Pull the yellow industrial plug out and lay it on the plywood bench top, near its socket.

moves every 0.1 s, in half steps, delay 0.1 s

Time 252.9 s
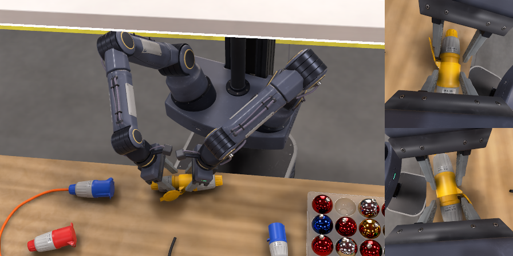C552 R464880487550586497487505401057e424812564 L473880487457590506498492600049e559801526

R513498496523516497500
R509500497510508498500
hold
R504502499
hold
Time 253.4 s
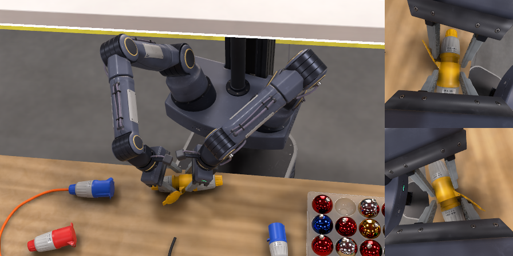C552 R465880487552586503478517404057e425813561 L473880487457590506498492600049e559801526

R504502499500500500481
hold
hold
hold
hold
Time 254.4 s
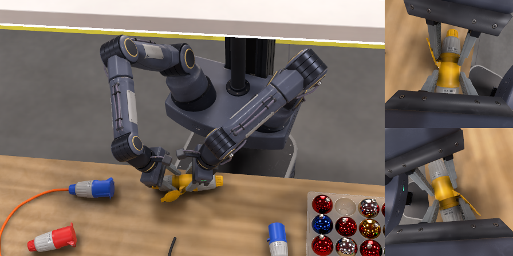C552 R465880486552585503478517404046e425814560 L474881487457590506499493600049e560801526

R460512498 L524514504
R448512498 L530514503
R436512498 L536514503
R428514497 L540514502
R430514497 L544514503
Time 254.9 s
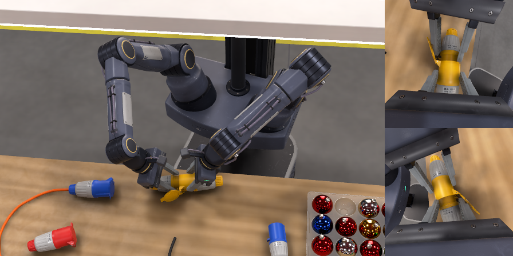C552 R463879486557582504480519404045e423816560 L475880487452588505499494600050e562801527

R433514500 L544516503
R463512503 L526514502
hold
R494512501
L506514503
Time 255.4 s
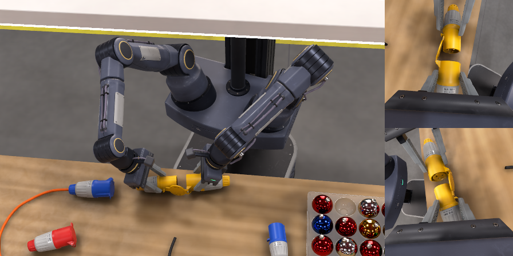C552 R453880486554584503478517404044e421816561 L480880487456590505499493600050e564800529

hold
R490512502
R481510503 L504512503
R469510505 L502510502
R460508508 L499508504
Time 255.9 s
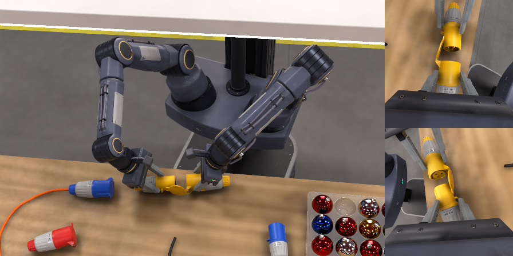C552 R451880486553585503478517404044e421816561 L480880487456590505498493600049e564800529

R456506510 L497504504
R458506510 L495500503
R462504508 L495498503
R470502510 L497496504
R481502507
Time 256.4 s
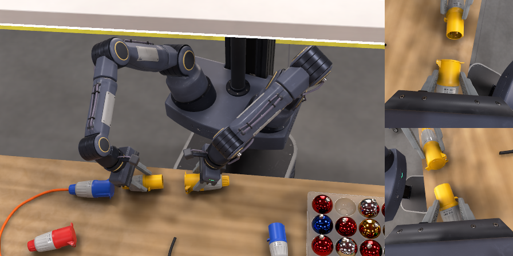C552 R441880488552585503477517404044e418817563 L479880488457590506499493600049e563800528

hold
R497502504
L500498500
R499502504500500500504
R499502504500500500514 L500498502500500500514
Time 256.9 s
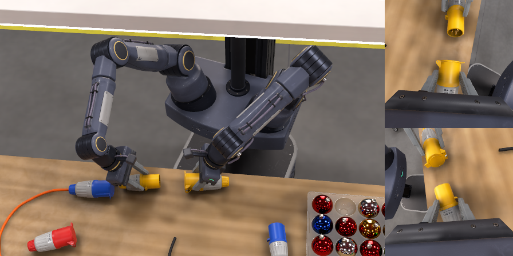C552 R440879488552585503477517404044e417817563 L479880488457590506499493600049e563800528

R499504504502500500505 L502498502500500500505
hold
hold
R500498502
hold
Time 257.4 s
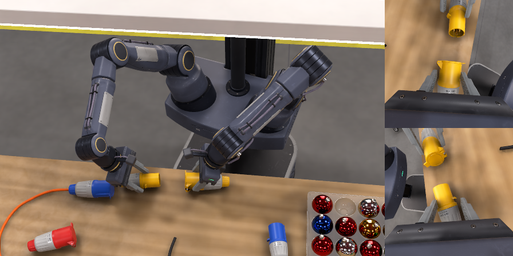C552 R440880488552585503477518404049e417817563 L479880488457590506499493600054e563800528

R502488502 L500490500
R502468502 L500470502
R499442504 L504444503
R499422506 L508422503
R496408512 L513408506
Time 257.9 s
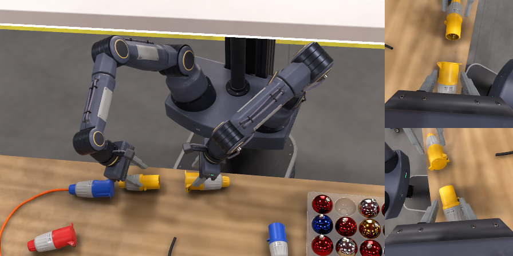C552 R439871488552585503477518404049e418816564 L479871488457590506499493600054e564799531

R491408521 L521410509
R486418528 L527418510
R485436530 L531436511
R490458525 L525458508
R496482514 L514484504
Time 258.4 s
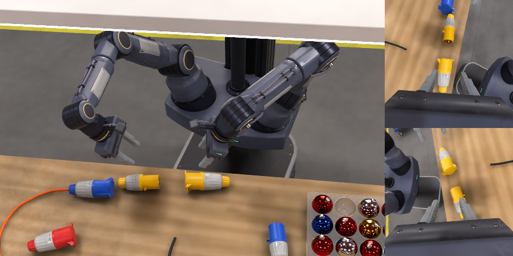C552 R436849495552585503477518404049e421811569 L486849490457590506499493600054e570796539

hold
L500500502
hold
hold
hold
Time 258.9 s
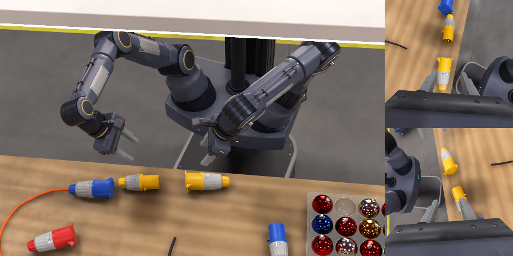C552 R436849495552585503477518404049e421811569 L487849490457590506499493600054e570796539

hold
hold
hold
hold
hold
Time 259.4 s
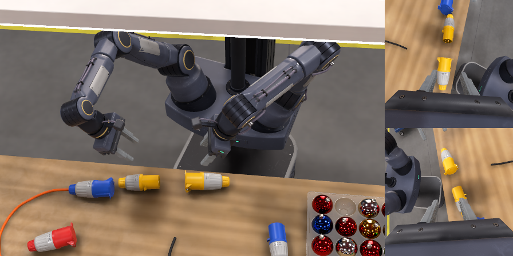C552 R436849495552585504477518404049e421811569 L487849490457590506499493600054e570796539

done
